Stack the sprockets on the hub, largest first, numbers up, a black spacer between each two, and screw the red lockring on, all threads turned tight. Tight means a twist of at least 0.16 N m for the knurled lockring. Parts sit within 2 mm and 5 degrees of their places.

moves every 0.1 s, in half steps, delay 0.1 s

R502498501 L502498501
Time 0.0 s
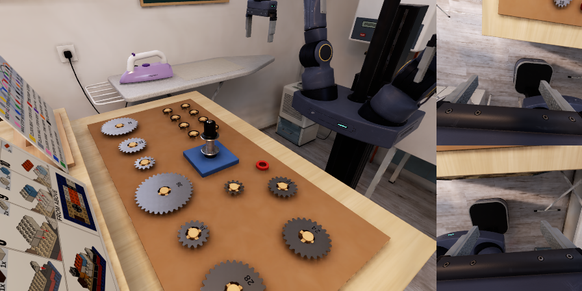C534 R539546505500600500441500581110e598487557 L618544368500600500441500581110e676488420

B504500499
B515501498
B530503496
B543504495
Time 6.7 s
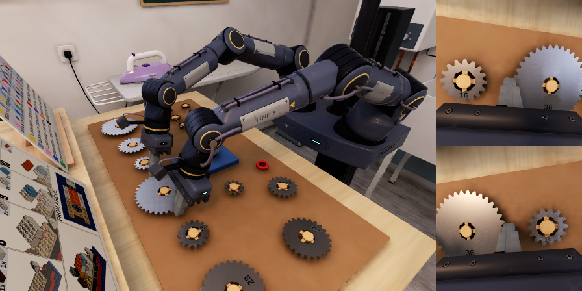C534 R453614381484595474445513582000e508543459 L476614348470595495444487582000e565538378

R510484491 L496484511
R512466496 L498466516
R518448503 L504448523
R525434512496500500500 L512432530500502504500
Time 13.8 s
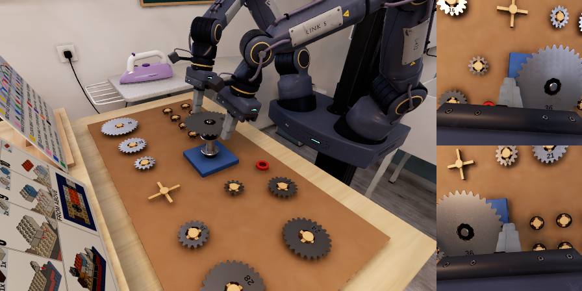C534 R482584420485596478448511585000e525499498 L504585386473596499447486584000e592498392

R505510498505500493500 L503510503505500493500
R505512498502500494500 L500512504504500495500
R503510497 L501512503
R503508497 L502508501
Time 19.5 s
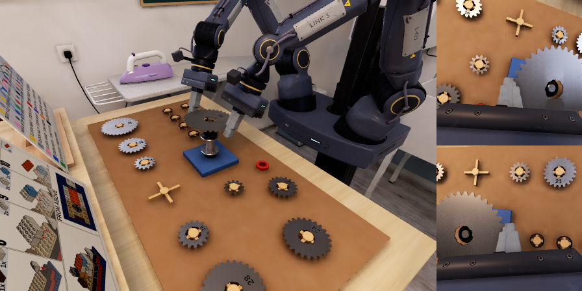C534 R479585417476591465432510573000e525498501 L506585388461590483435486574000e596492401

R510504491 L496502509
R507502492 L494500509
R507500492 L494500509
R508500490 L493498506
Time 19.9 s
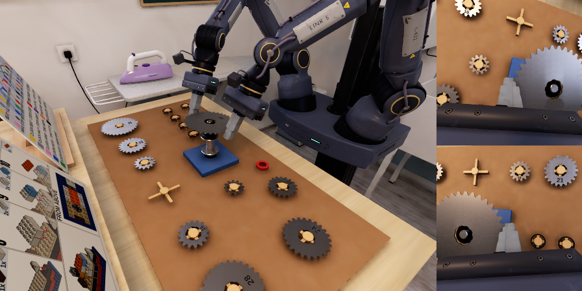C534 R479586417476590464432510573000e525499500 L506587388461590483435486575000e596492402

R508500490 L493498506
R507500492501498496500 L494498509503500499500
R509500493505498493500 L496500509506500496500
R511502494506498491500 L496500509508502497500
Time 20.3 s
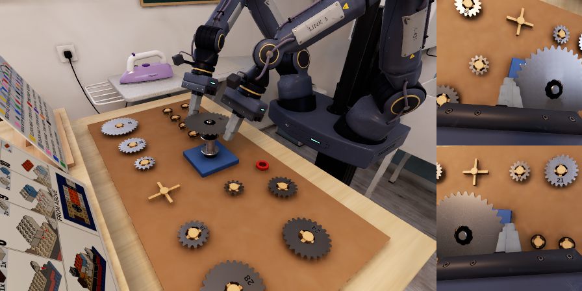C534 R479587416476591465433510573000e525499500 L505587387461591483435486574000e595493401

R511502494503500493500 L496500509508502497500
R511504494503500493500 L498502510507500494500
R511506494505498493500 L498506510506500496500
R509508493502498494500 L496508509505500498500
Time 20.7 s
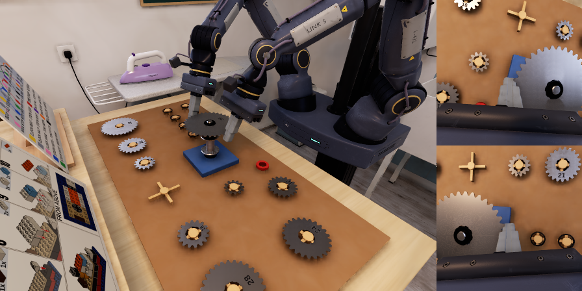C534 R479588417481593469433510574000e523500498 L506588388466593487434486574000e594494399

R510508491 L494508509
R509508493 L494508509
R509508493 L496506509
R509510493 L496506509
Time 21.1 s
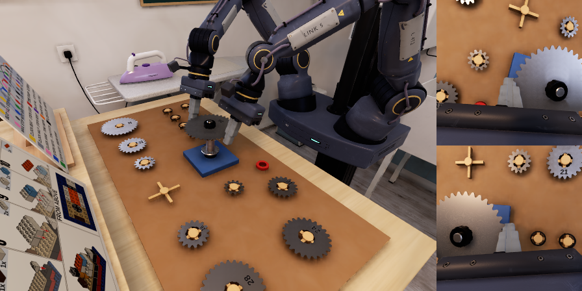C534 R479590417483594471433510574000e522502497 L506591388468594489433486573000e592495398

R511508494 L496506509
R511508494 L496508509
R510508491 L495506507
R510510491 L495506507
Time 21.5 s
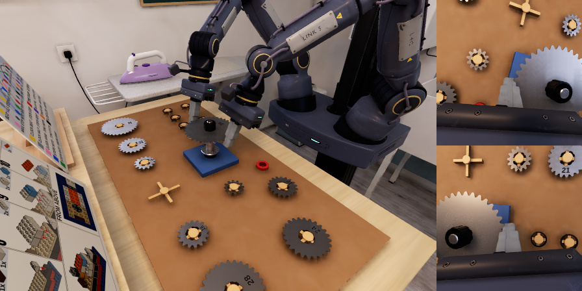C534 R479592417483594471433510574000e521502497 L506593388468594489433486573000e591496398

R509508493 L494506509
R509508493 L496508509
R509508493 L496506509
L494502509
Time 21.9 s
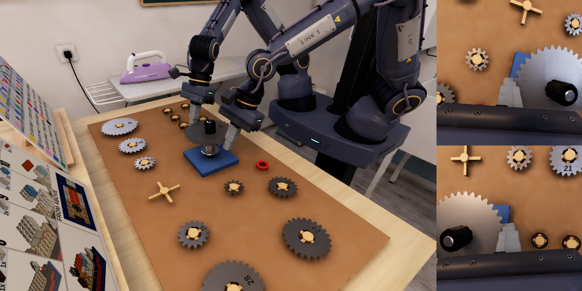C534 R479595417483594471433510574000e520503496 L506595388468594489433486573000e590496398

hold
hold
R505498498 L501496503
R500498504 L506496496
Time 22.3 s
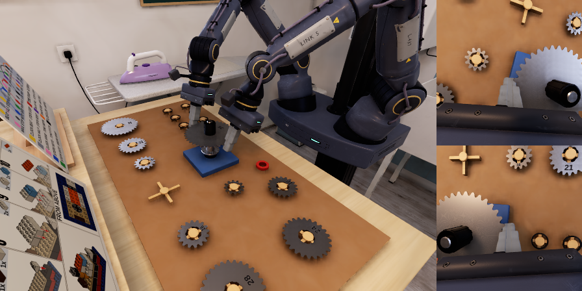C534 R479596417483594471433510574000e520503496 L506596388468594489433486573000e589497398

R494498510 L510498491
R490494515 L513496488
R491476512 L513480488
R497458507500500500540 L508464490
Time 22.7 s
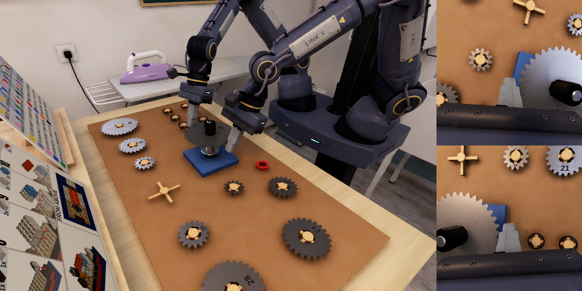C534 R478595419483594470433511573000e520503497 L508595386467594489434485573000e591496397

R502456512503502499540 L504454484499502502500
R503466520505502498540 L504454474499504502500
R500482532507502494540 L506466448497506501500
R500502543509504493540 L506484425497508503500
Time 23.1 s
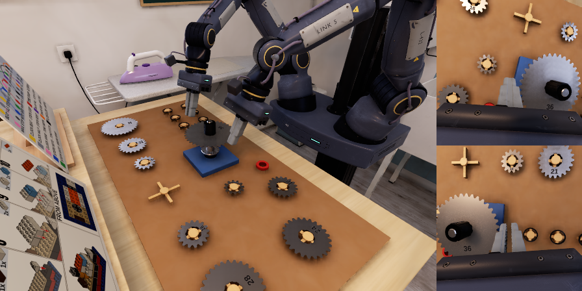C534 R477586422484595473434510574015e523501500 L508586381466593490436485575000e597494395

R501520539511506494534 L506492410496508505500
R503530531511504494500e485510500 L507492408496508505500
R505538526514506491500e478518491 L506492414495508502500
R505546526518508488500e477522478 L505492422495508502500
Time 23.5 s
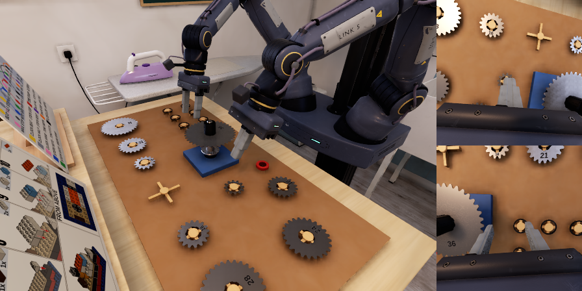C534 R477591430489598481437508577056e522501502 L510584361463592489441486579000e600496387

R505560526520508487500 L505494444497506503500
R505564526520508487500 L505496465499504504500
R504552523517508490500 L503496486499502502500
R503534514511506494500
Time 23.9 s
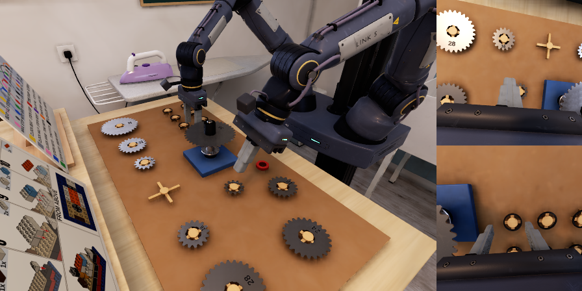C534 R478605435498600497443502582056e516507496 L511583350461591489444486582000e602498381

R501516507
R501504503
hold
hold
R502510501
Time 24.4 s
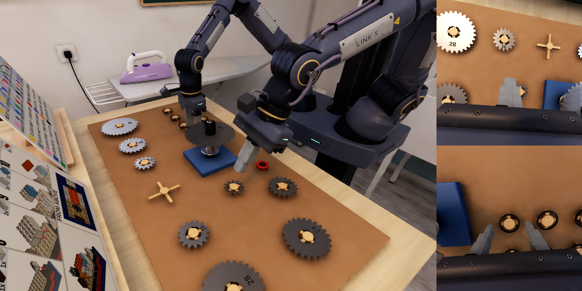C534 R478608437500600500444500583056e514509494 L511583351461591489444486582000e602498381

R501520503501498498500
R501522503
R502518501
R504510501
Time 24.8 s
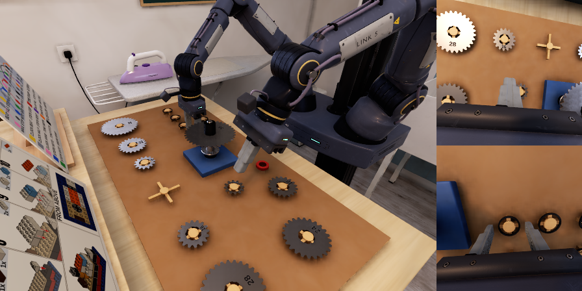C534 R478612437501600500443500582056e513511493 L511583351461591489444486582000e602498381

hold
hold
R500498500499500502460
R500498500500500500460
R502498501500500500460
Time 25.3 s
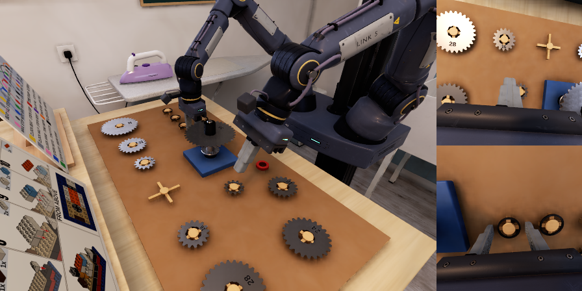C534 R478613437500600500443500582056e512511492 L511583351461591489444486582000e602498381

hold
hold
R502498501500500500460
R502496501500500500490
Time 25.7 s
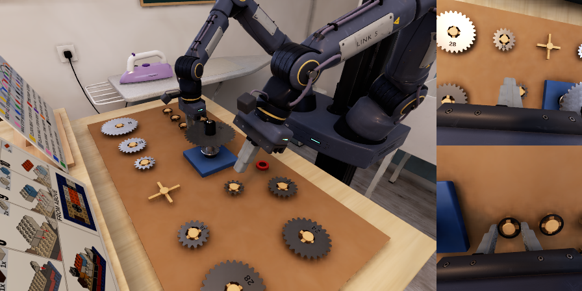C534 R478613437500600500443500583041e512511492 L511583351461591489444486582000e602498381

R502486501500500500490
R503470499500500500490
R506450491
R509434482500496500500
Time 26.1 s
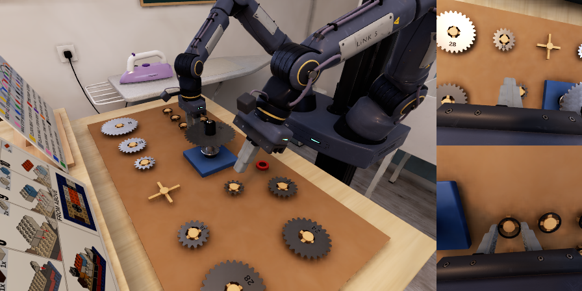C534 R478610437501600500443500583041e513510493 L511583351461591489444486582000e602498381

R516420472500494500500
R519410464500494500500
R522410457500492500500
R524416451500492500500
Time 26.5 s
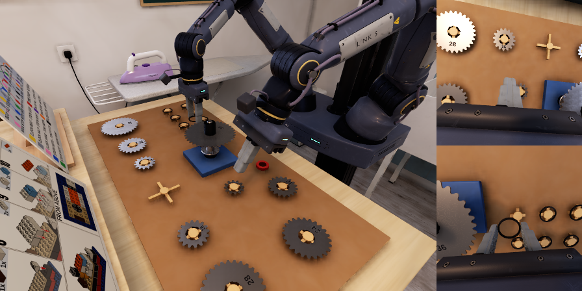C534 R481593431500600500441500580041e519505493 L511583351461591489444486582000e602498381

R531432439500492500500
R535450428500492500500
R538470421500492500500e499518444
R538490422500494500500e497524443
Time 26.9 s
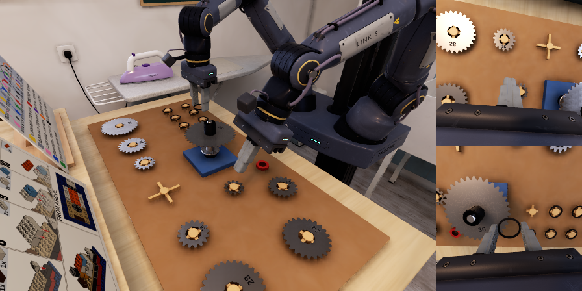C534 R487578417500600500436500576041e522504486 L511583351461591489444486582000e602498381

R528506440500496500500e498520452
R519514462500496500500
R512518481
R505520493
